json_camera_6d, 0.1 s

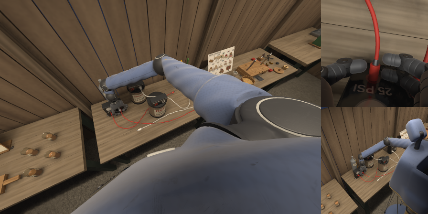R -384 47 1051, -2 51 86, -86 44 -27, 25, tips 0 -25 159, 15 23 160, -15 23 160. Base. Head -26 58. Camera 971, 0 -52 -85
{"arm": {"position": [-0.384, 0.047, 1.051], "rotation": [0.514, 0.743, -0.428, -0.857, 0.437, -0.273], "gripper": 0.025, "thumb": [0.000, -0.025, 0.159], "index": [0.015, 0.023, 0.160], "middle": [-0.015, 0.023, 0.160]}, "base": [0.000, 0.000, 0.000], "head": [-0.454, 1.013]}

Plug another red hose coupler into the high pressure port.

{"arm": {"position": [-0.384, 0.047, 1.050], "rotation": [0.514, 0.743, -0.429, -0.858, 0.436, -0.272], "gripper": 0.029, "thumb": [0.000, -0.026, 0.159], "index": [0.015, 0.025, 0.160], "middle": [-0.015, 0.025, 0.160]}, "base": [0.000, 0.000, 0.000], "head": [-0.452, 1.013]}
